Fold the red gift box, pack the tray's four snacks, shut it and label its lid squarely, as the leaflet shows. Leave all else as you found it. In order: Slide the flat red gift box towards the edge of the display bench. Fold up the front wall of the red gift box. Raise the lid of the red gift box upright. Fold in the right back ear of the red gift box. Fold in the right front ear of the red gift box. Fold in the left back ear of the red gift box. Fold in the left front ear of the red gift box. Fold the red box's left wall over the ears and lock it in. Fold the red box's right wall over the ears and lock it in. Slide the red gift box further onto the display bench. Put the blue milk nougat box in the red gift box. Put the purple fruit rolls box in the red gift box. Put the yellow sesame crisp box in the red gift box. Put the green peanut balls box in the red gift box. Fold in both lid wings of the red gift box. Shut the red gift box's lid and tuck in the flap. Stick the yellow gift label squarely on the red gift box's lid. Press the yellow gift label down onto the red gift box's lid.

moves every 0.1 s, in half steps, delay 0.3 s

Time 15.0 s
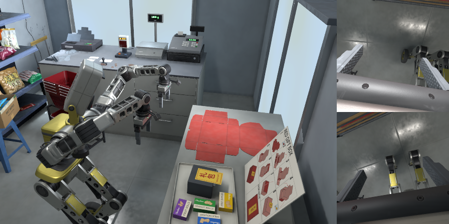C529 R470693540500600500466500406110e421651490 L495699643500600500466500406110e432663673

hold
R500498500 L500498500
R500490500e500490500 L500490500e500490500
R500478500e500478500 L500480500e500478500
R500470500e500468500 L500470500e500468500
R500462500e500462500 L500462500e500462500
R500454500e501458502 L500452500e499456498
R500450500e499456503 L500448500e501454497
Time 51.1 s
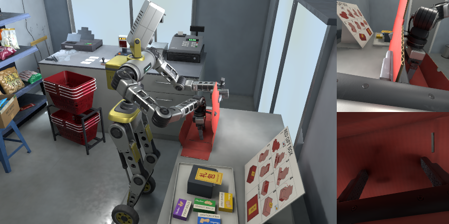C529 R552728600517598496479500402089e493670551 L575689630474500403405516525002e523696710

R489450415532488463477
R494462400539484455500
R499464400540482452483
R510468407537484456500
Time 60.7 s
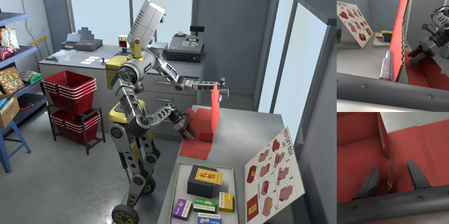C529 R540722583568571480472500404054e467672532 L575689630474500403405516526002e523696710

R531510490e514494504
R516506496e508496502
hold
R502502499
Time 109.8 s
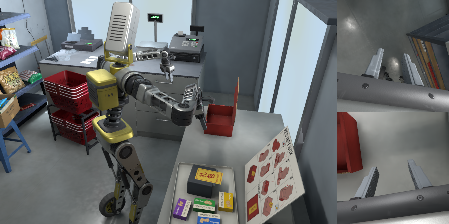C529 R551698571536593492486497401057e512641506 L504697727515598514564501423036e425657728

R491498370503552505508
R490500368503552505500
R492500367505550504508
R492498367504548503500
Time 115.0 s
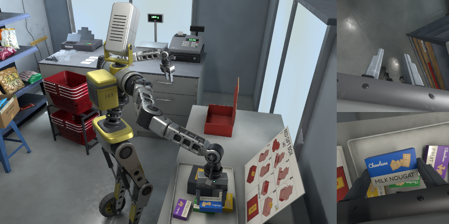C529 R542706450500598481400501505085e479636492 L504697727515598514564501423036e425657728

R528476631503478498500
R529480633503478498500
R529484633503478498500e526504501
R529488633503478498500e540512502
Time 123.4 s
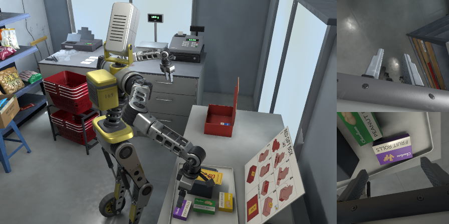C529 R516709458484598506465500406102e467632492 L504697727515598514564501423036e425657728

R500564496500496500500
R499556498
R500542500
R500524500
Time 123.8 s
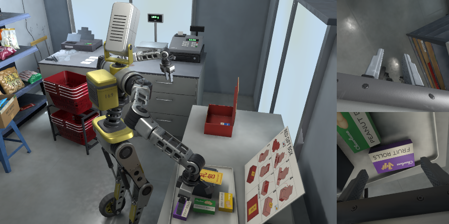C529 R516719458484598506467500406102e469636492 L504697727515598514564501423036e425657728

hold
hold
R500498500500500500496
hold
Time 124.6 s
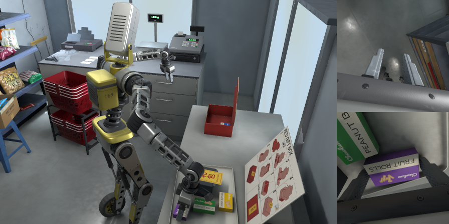C529 R516727458484598506468500405094e472641492 L504697727515598514564501423036e425657728

R500500500500500500496
hold
R500500500500500500496
hold
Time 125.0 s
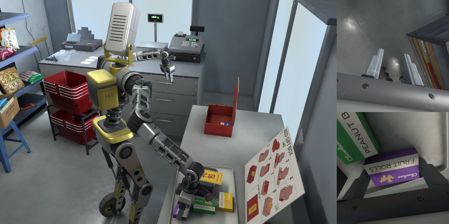C529 R516727458483598506468500405087e472641492 L504697727515598514564501423036e425657728

R500500500500500500496
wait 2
R500480500
R501456502
R500424509
R505404520502500499500
R516408553503502496500
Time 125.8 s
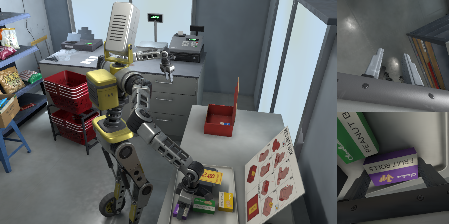C529 R516725457484598506468500405086e471640492 L504697727515598514564501423036e425657728

R527424586504502495500
R534442605505500497500
R539460614
R540472620504500500500
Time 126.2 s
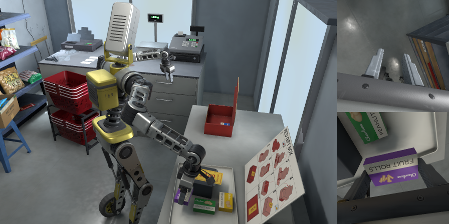C529 R517707463485599507467501406086e465630492 L504697727515598514564501423036e425657728

R541476622503500498500e516496500
R543480621503498498500
R544484620503498498500
R543488621
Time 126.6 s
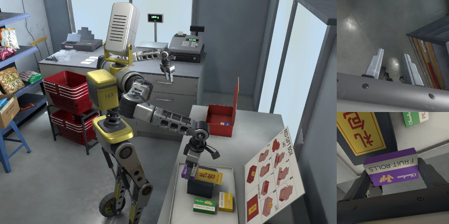C529 R525697488486599509467504406086e464624494 L504697727515598514564501423036e425657728

R543488621502498499500
R543490621
R544494620e582530507
R544496620502498499500
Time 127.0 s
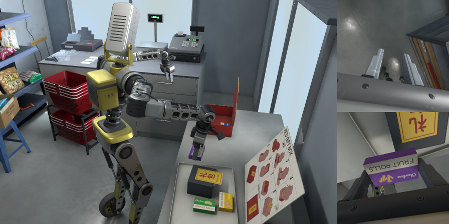C529 R534693514487599510468505405086e472624494 L504697727515598514564501423036e425657728

R544496620
R543498621500498500500
R543500621
R543504621500498500500
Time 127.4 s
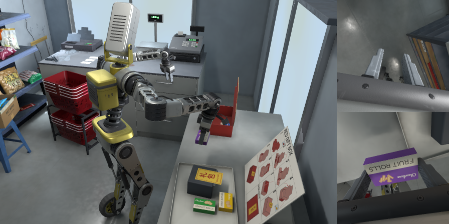C529 R544691541488599510470506405086e491630496 L504697727515598514564501423036e425657728

R544506620500498500500
R544508620500498500500
R543510621500496500500e585540602
R542516619498496501500
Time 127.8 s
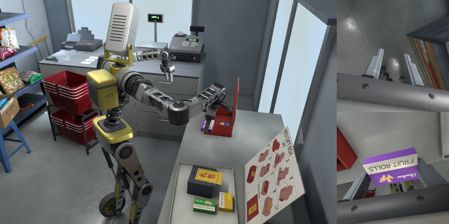C529 R553691567487599509471505404086e514641507 L504697727515598514564501423036e425657728

R542522619498496501500
R539534614497494502500
R537542603497492502500
R526540575497494502500
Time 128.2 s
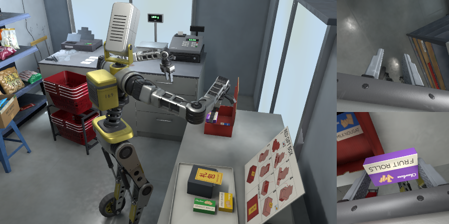C529 R562694594486599508473504404086e532650529 L504697727515598514564501423036e425657728

R516532544498494501500
R508516518
hold
hold
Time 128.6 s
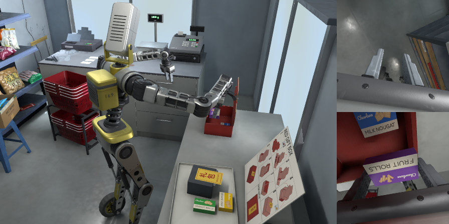C529 R570702615483598504477500403086e540656553 L504697727515598514564501423036e425657728

hold
hold
R500524500
R500548500
R500570500
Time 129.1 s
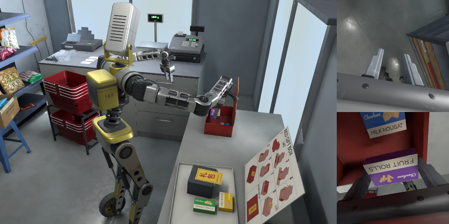C529 R571704618483598504479500402086e541656556 L504697727515598514564501423036e425657728

R500580500
R500570500
R500552500
R502534499
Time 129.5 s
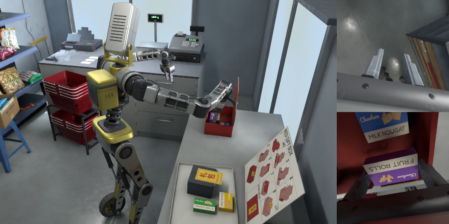C529 R571713618483598504479500402086e540660556 L504697727515598514564501423036e425657728

R500522500500500500510
R500510500500500500507
hold
hold
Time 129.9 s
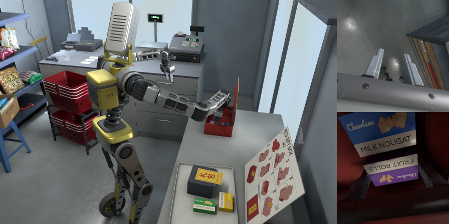C529 R571726618483598504479500402086e539665557 L504697727515598514564501423036e425657728

hold
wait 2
R500480500
R500454500e508474493
R500424500
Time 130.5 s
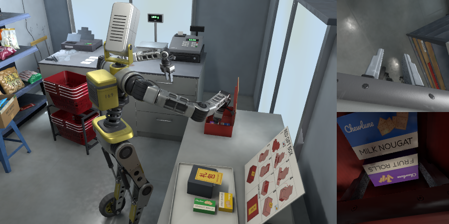C529 R571727618483598504479500402093e538666557 L504697727515598514564501423036e425657728

R500404496
R497408474501498497500
R495426446502494495500
R493448410502494495500
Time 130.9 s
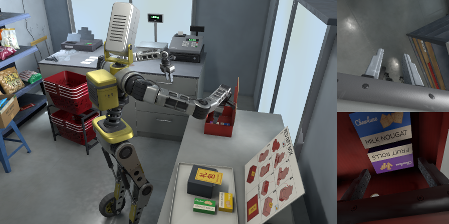C529 R571715618483598504479500402093e540661556 L504697727515598514564501423036e425657728

R493466385502496495503
R492480376500498496500
R491486374500498496500
R491490374500498496500
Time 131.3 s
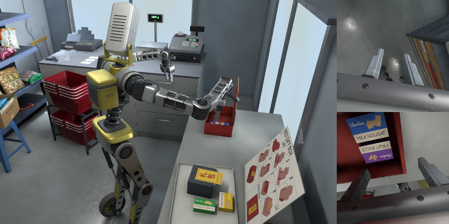C529 R570700603487599505482502402093e538655543 L504697727515598514564501423036e425657728

R493492373500498496503
R493494373
R493496373498500497500
R493498373500500496500
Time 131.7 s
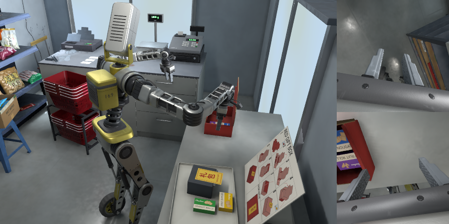C529 R568697575491600505484503401099e527649521 L504697727515598514564501423036e425657728

R491500374500500496500
R493500373e438466464
R493502373499500498503e449474474
R493506373498500497500e451480477
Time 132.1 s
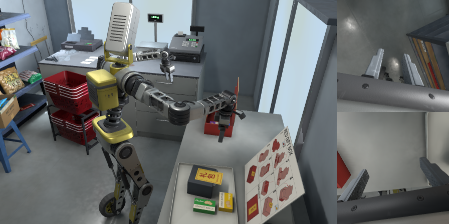C529 R566696547494600505484504401099e512639505 L504697727515598514564501423036e425657728

R493508373e459482484
R494508375498502497500
R494512375
R494516375496502497500
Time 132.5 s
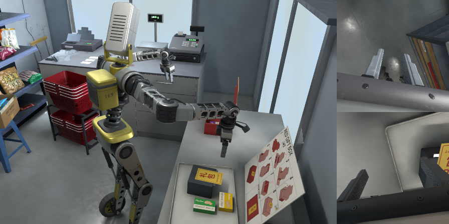C529 R565697519497600504484504401102e499633498 L504697727515598514564501423036e425657728

R494522375496502497500
R495530381496504497500
R495538393496504497500
R497536421495504498500
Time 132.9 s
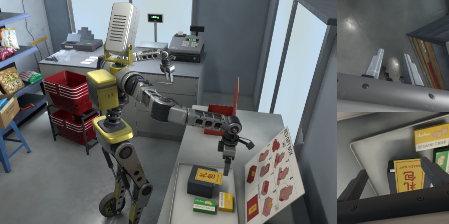C529 R564700491499600503483503402102e494631497 L504697727515598514564501423036e425657728

R499528453495504498500
R500516479
hold
hold
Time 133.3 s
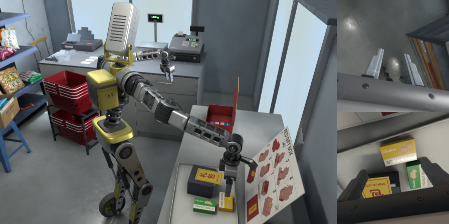C529 R563707470500600500480500402102e498634498 L504697727515598514564501423036e425657728

R500500500
hold
R500504500
R499522498500498500500
R498544497
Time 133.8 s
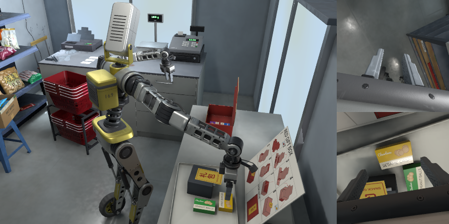C529 R563709469500600500479500402102e500635499 L504697727515598514564501423036e425657728

R497560495500498500500
R497564495500498500500
R501556497500498500500
R502542499
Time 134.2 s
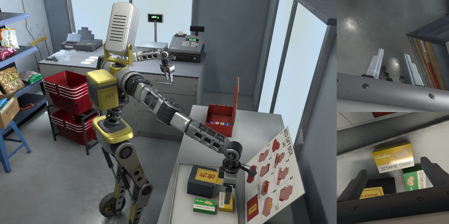C529 R562715468500600500480500402102e501636499 L504697727515598514564501423036e425657728

R500522500
hold
hold
R500500500500500500496
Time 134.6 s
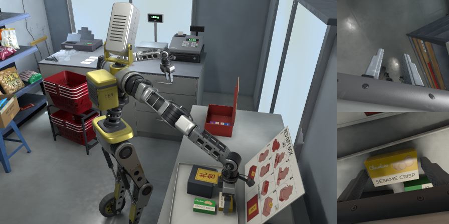C529 R562726467500600500481500402102e506641502 L504697727515598514564501423036e425657728

hold
hold
R500500500500500500496
hold
R500500500500500500496
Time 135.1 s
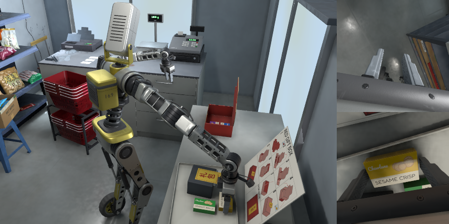C529 R562727467500600500481500402098e507641502 L504697727515598514564501423036e425657728

hold
R500500500500500500496
hold
R500500500500500500496
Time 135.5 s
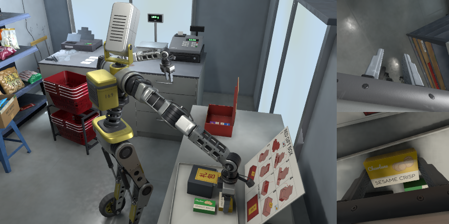C529 R562727467500600500481500402090e507641502 L504697727515598514564501423036e425657728

hold
hold
R500500500500500500496
hold
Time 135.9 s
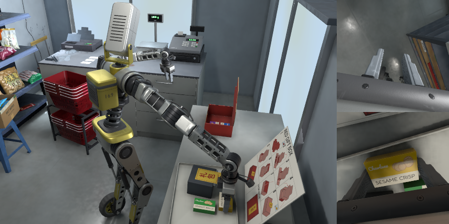C529 R562727467500600500481500402086e507641502 L504697727515598514564501423036e425657728

hold
R500500500500500500506
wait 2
R500482500
R502460499
R505434493
R510420494
R515422523503498501500
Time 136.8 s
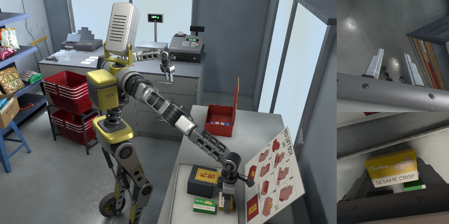C529 R562725467500600500481500402084e506640502 L504697727515598514564501423036e425657728

R521434562505496502500
R520446592507498501500
R517456612505500502500
R515464620505498502500
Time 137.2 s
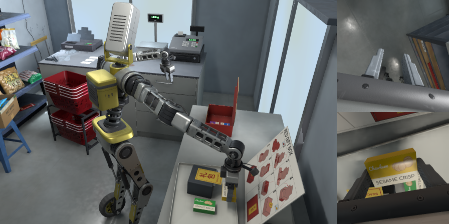C529 R564710469500600500482500402084e502636499 L504697727515598514564501423036e425657728

R514470623e499504498
R512476627
R510480628503500501500
R509484626504500503500
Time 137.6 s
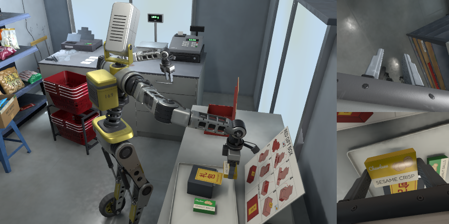C529 R568699492499600504483504401084e498633498 L504697727515598514564501423036e425657728

R509484626
R507486627503500501500
R507488627
R507492627
